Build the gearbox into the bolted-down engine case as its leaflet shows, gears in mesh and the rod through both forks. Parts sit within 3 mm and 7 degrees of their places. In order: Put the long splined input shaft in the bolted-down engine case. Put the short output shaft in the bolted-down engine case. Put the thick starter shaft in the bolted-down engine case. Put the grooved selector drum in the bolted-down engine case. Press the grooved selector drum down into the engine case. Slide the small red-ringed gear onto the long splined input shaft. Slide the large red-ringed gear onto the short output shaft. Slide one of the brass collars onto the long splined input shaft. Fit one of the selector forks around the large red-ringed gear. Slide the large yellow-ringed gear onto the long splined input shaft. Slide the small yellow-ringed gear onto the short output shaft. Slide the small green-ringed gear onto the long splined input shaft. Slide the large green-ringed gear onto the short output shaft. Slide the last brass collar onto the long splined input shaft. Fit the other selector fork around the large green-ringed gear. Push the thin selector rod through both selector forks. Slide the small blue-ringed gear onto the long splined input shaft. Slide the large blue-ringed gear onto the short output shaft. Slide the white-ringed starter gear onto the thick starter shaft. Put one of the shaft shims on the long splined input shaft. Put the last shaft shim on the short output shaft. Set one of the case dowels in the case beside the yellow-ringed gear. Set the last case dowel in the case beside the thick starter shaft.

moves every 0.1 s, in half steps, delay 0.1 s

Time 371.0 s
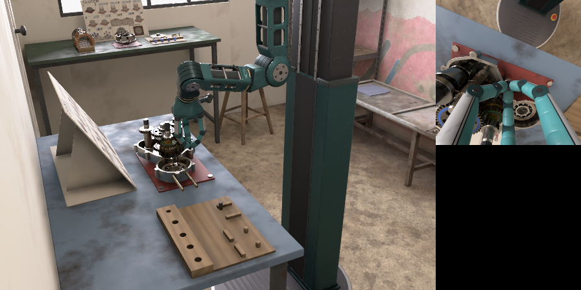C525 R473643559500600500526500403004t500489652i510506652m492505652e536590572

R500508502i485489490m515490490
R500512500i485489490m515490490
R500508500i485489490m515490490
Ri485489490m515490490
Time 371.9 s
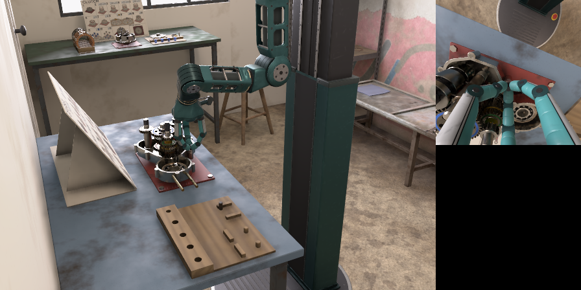C525 R473644559500600500526500404004t500489652i510506652m492505652e536590572

Rt500499500m499501500
R500502500t500498500i501501500m498501500
Rt500498499i502501499m498501499
Rt500495500i505503500m494503500
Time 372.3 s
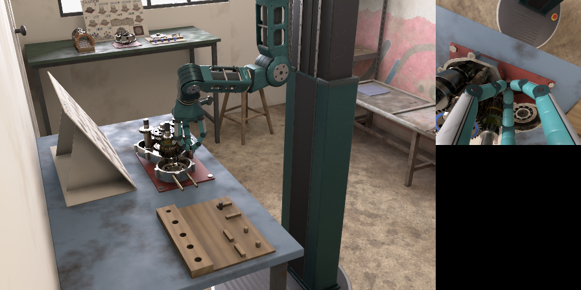C525 R473644559500600500526500404008t500487652i511507652m490506652e536590572

Rt500495500m494504500
hold
hold
R500498500m498501501
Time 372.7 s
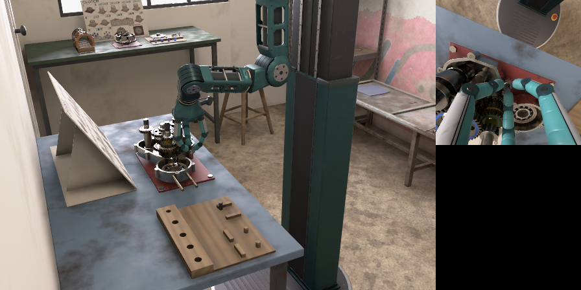C525 R473645559500600500526500404019t500482652i516509652m485508652e536590572

R498484500m498501501
R498470500m498501501
R500464498500498500500
R501468496500496500500
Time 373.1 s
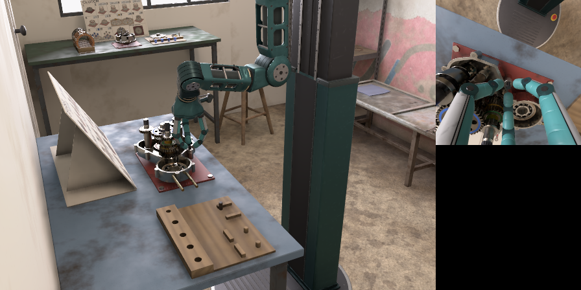C525 R473642559500600500526500404021t500481652i516510652m484509652e536590572

R507480482500488500500m501500500
R513492463500480500500
R520500445500470500500
R522500433500466500500
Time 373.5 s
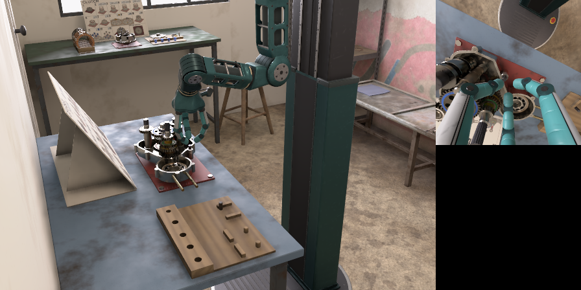C525 R474637555499600500534501406021t500481652i516510652m484509653e536590572

R525500426498462500500
R526500422498462498500
R528500413498462498500
R531500407498462498500
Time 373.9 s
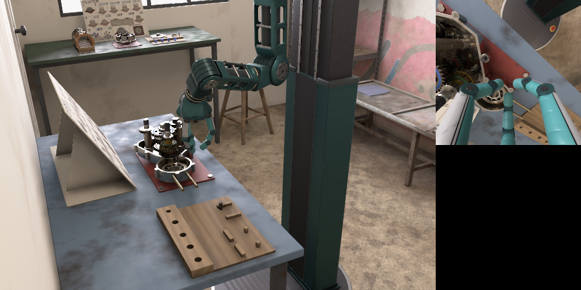C525 R478637543499600500554501416021t500481652i516510652m484509653e534590573

R533500406500462498500
R531500409500464498500
R529500415498468498500
R526500424498474498500
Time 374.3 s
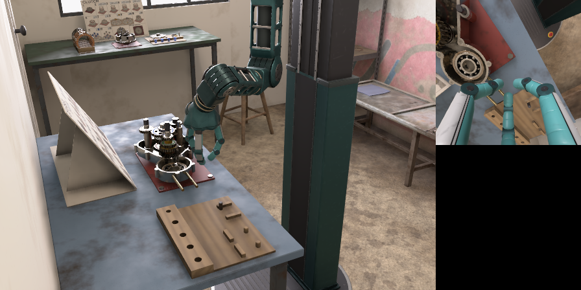C525 R485637524500600501575501434021t500481652i516510652m484509653e529590567

R520500443498484500500
R514500457498490500500
R514502457500492498500
R518504444500490498500
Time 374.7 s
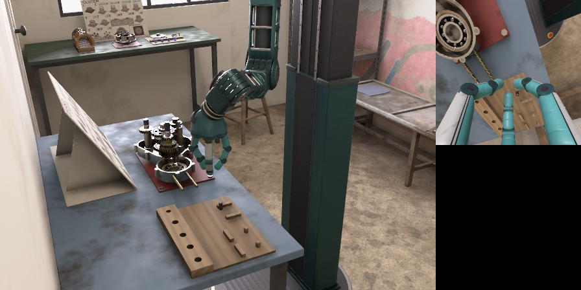C525 R490637509499600500585501447021t500481652i516510652m484509653e527590561

R522512433
R524522432
R517528450500504500500
R511528471498508500500
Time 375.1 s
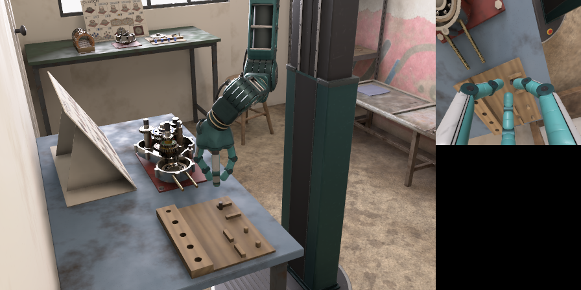C525 R494640496500600500587500451021t500481652i516510652m484509653e526589551

R504520489
R500510498
R498504500
R500502500
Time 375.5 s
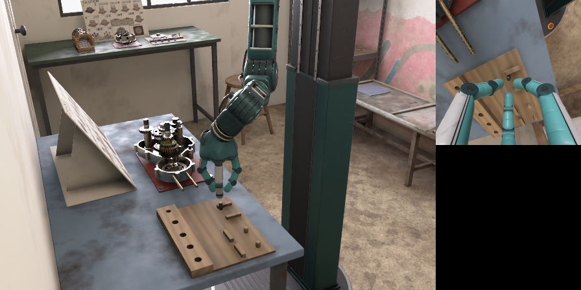C525 R496644492500600500585500448021t500481652i516510652m484509653e525588547

hold
hold
R500512502502502500500
R500526502
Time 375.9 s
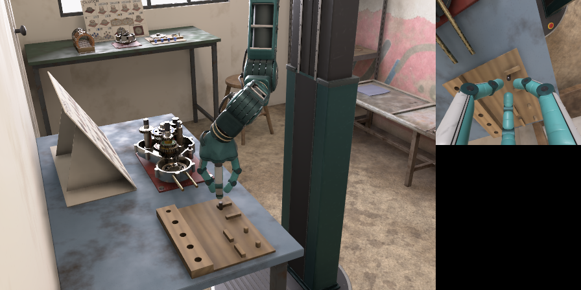C525 R496644492500600499585500448021t500481652i516510652m484509653e525588547

R500534500
R502536500
R502530500
R500522500
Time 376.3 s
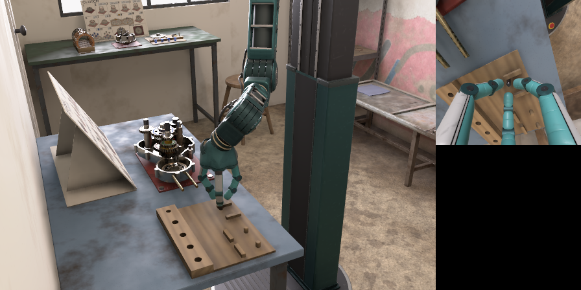C525 R496650492500600500585500447021t500481652i516510652m484509653e525587547

hold
hold
R500500500
hold
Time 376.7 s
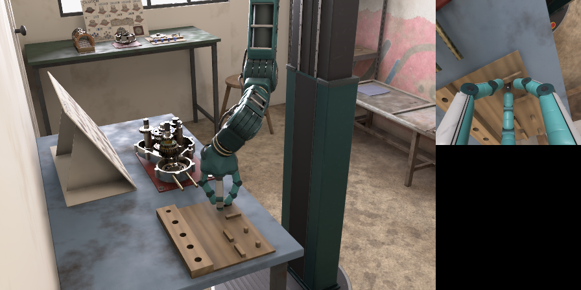C525 R496653492500600500585500447021t500481652i516510652m484509653e525587546

Rt500502501i498499500m503499500
Rt500504501i496498500m504497500
Rt500505500i496498500m505497500
Rt500506500i496497500m505497500
Rt500506500i495497500m505497500
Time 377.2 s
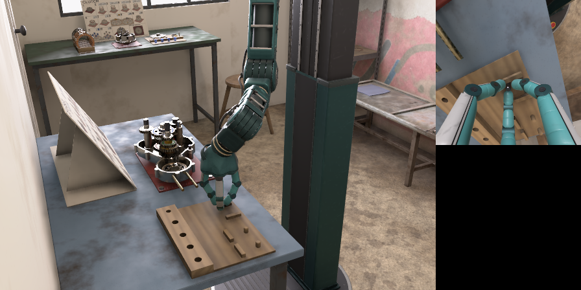C525 R496653492500600500585500447012t500486653i513508653m488507653e525587547

Rt500505500m505497500
Rt500502499i499499499m502499499
Rt500506496i492496495m508495494
Rt500511493i486492491m515492490
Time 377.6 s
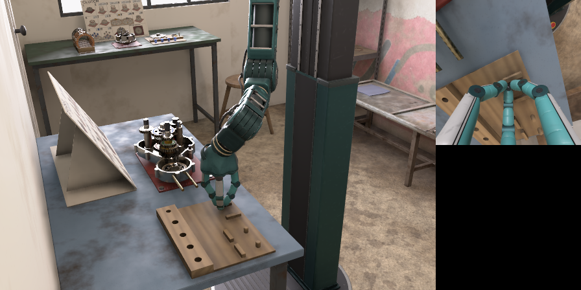C525 R496653492500600500585500447007t500489653i511507653m490506653e525587547

Rt500514492i482490489m518490488
R500496500
R500482500i483490489
R498462502500498500500
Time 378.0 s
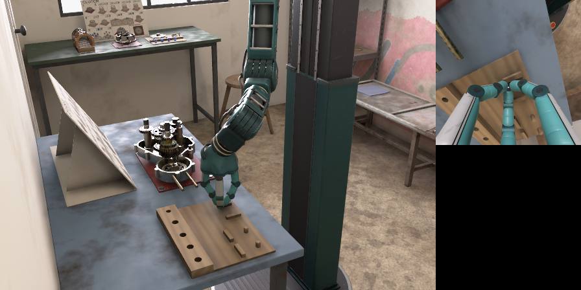C525 R496653492500600500585500447004t500490652i510506652m492505652e525587547

R494436511500490500500
R490418524500484500500
R482414546500478500500
R474420566502474500500
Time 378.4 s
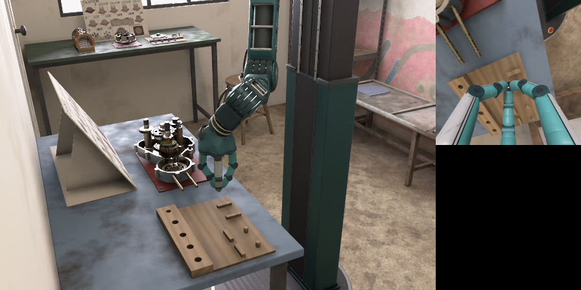C525 R494639495500600500589500454004t500490652i510506652m492505652e526588550

R465434584
R461448595500498500500
R459462604500512500500
R457470606502522500500
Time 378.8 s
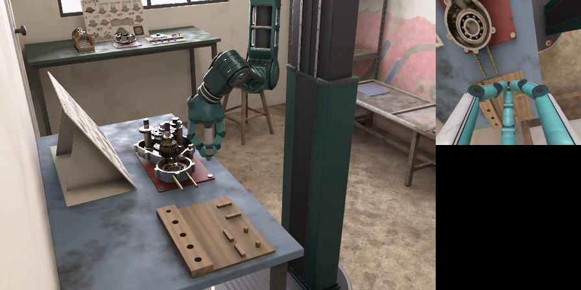C525 R487626513500600499592500461004t500490652i510506652m492505652e527590562

R457478606502530500500
R457482604502534502500
R459486597502536502500
R462488591502538502500
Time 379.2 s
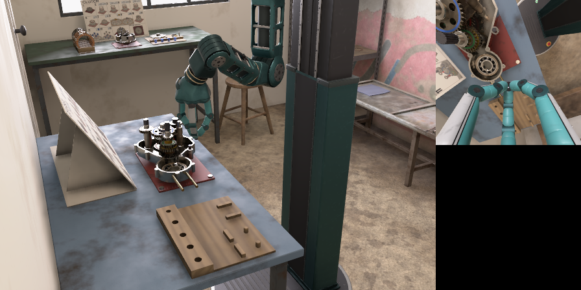C525 R479622532501600500584499445004t500490652i510506652m492505652e531590570

R461490593502540500500
R457490598502538500500
R455490594502538502500
R454490590502540502500
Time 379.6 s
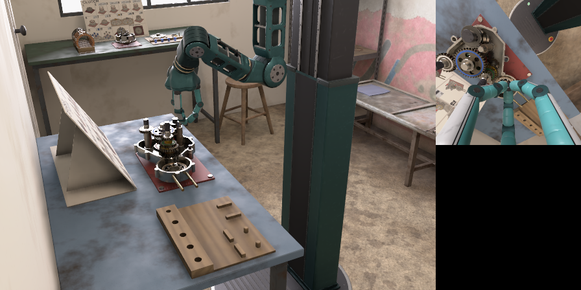C525 R470619554501600499564499423004t500490652i510506652m492505652e532590570

R449488585502540502500
R442488582502540500500
R431490578502536500500
R424492571502532500500
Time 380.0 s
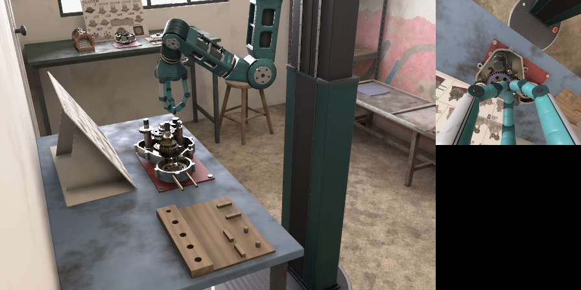C525 R460617571501600499540499408004t500490652i510506652m492505652e525590567

R431504554502530502500
R444518537502532502500
R458542526502536502500
R467562520500536502500
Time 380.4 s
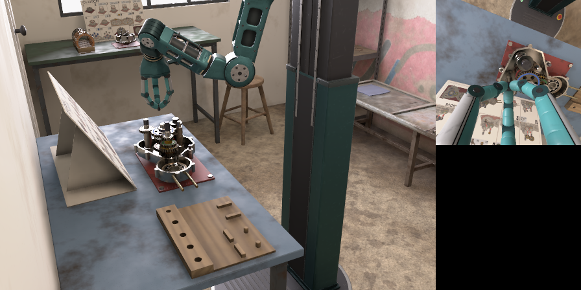C525 R447619581501600500518499402004t500490652i510506652m492505652e511588567

R480580512500526502500
R491582506500514500500
R498568500500506500500
R500548500
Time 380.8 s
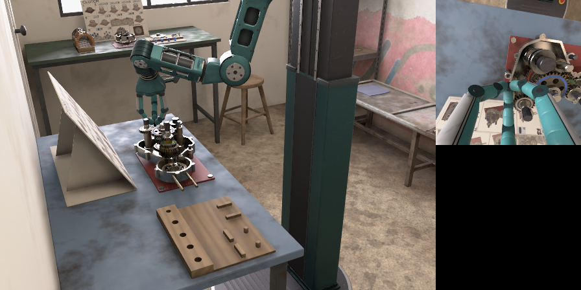C525 R443633583501600500503500400004t500490652i510506652m492505652e508588568

R500528500
R500514500
hold
hold
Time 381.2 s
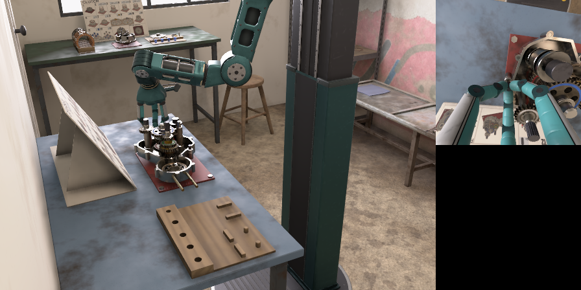C525 R443640583500600499502499400004t500490652i510506652m492505652e509588568

hold
R500504500
R500508500
R500510500
R500508498
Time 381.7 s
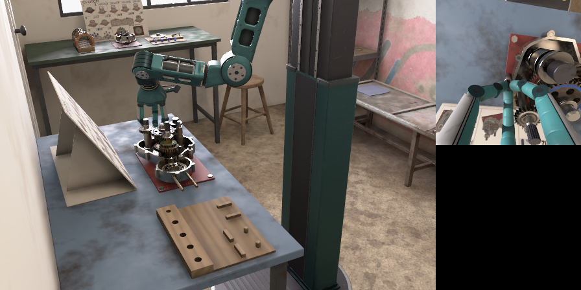C525 R443641583500600499502499400004t500490652i510506652m492505652e509588568

R500506498
R502504500
hold
R502500502
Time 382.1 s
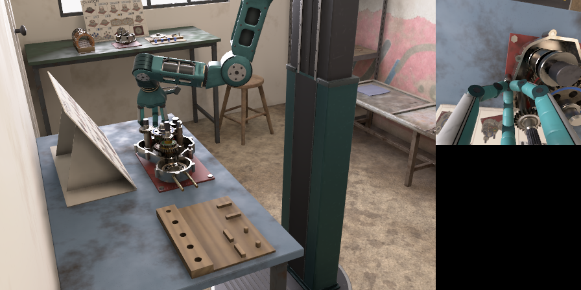C525 R443642583500600499502499400004t500490652i510506652m492505652e509588568

R500500502
R498500502
hold
R498500498
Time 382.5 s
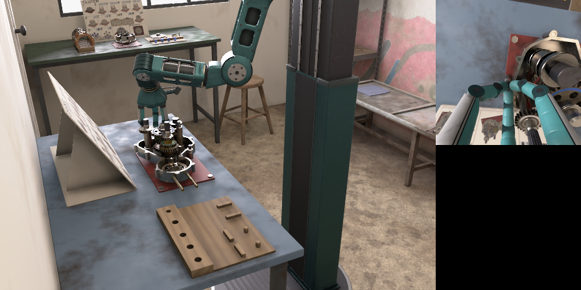C525 R443642584500600499502499400004t500490652i510506652m492505652e509588568

hold
R502502498
hold
R502504500
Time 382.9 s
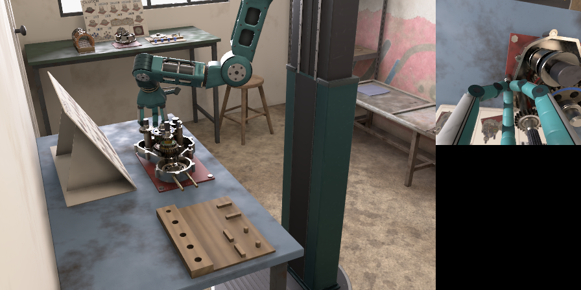C525 R443643583500600499502499400004t500490652i510506652m492505652e509588568

R500508502
R500512500
R500508500
hold
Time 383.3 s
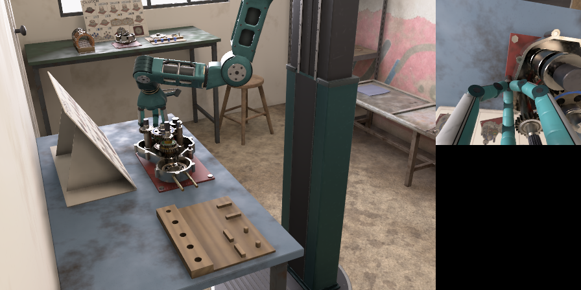C525 R443644583500600499502499400004t500490652i510506652m492505652e509588568

hold
Rt500507497i491494495m508495495
Rt500499500i499500500m501500500
Ri501500500m499500500
R500502500t500499500i501501500m499501500
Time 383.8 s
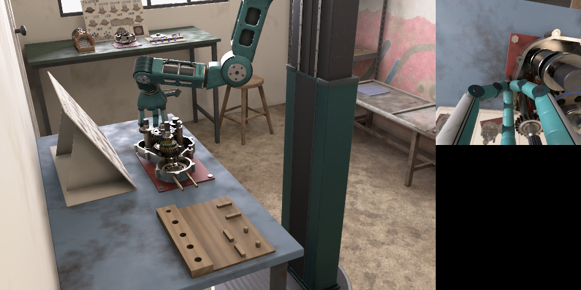C525 R443644583500600499502499400006t500489652i511506652m491505652e509588568

Rt500499499i501501499m498501499
Rt500498499i502501499
Rt500498500i502501500m498501500
hold
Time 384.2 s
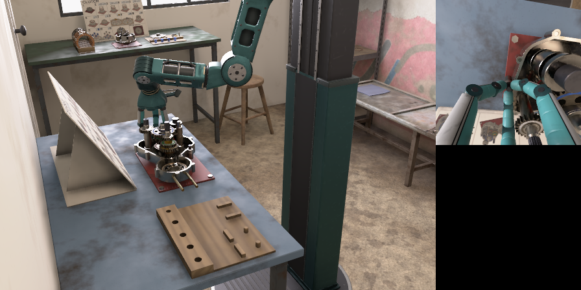C525 R443645583500600499502499400010t500487652i512507652m489506652e509588568

R500490500
R500476500
R500452500i501501500
R500428502t500499500i500500501m499501500
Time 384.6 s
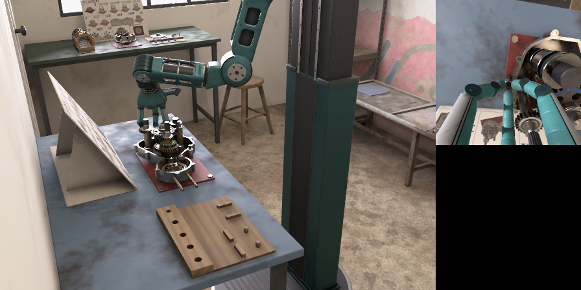C525 R443642583500600499502499400012t500486652i513508652m488507652e509588568

R492420512
R483432530
R472456546502500500500
R464484556
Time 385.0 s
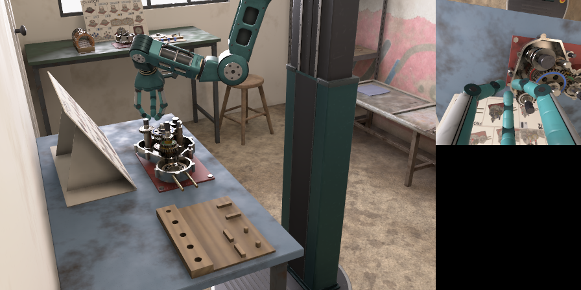C525 R441628586500600500502500400014t500485652i514508653m487507652e505587569

R469506551
R482518532
R492518514
hold
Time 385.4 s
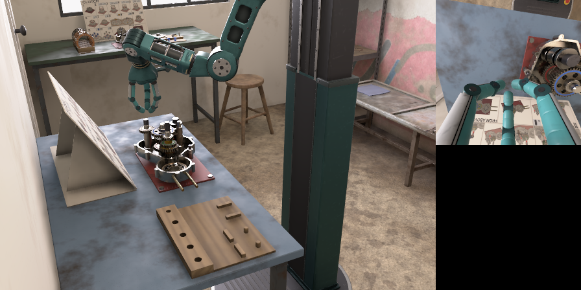C525 R436627596500600500502500400014t500485652i513508653m487508652e500585572

R500502500
hold
hold
hold
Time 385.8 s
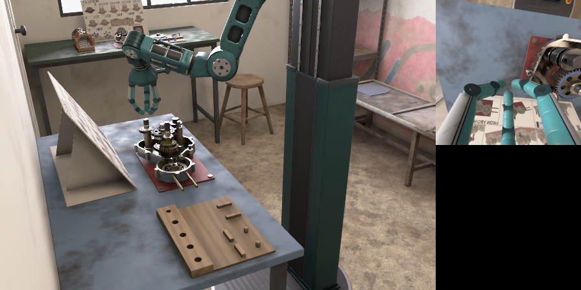C525 R435629596500600500502500400014t500485652i513508653m487508652e500585572

hold
hold
hold
hold
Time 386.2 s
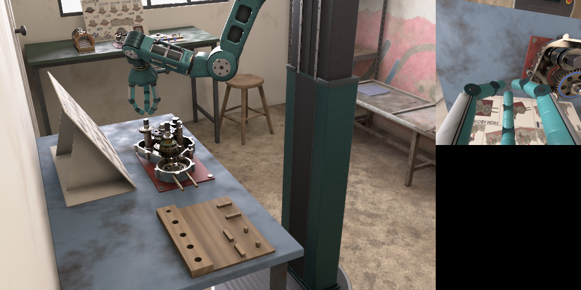C525 R435629596500600500502500400014t500485652i513508653m487508652e500585572

hold
hold
hold
hold
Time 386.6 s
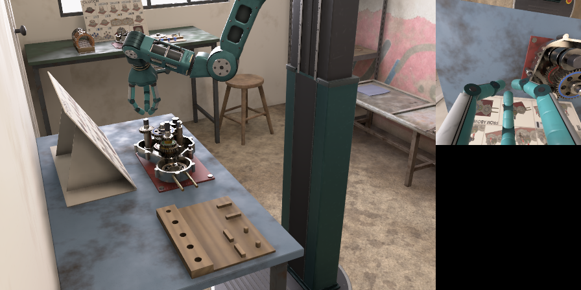C525 R435629596500600500502500400014t500485652i513508653m487508652e500585572

done
